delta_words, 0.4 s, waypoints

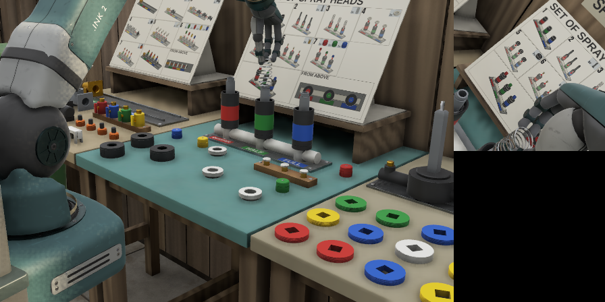R 91 189 1249, 1 100 2, 52 -2 85, 25, tips 15 26 124, 25 66 126, 6 66 125. Base. Camera 413, 0 32 95, 100 -1 0

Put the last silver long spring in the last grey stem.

R down 55 close 15t502513497i499492498m500496499 B500500500
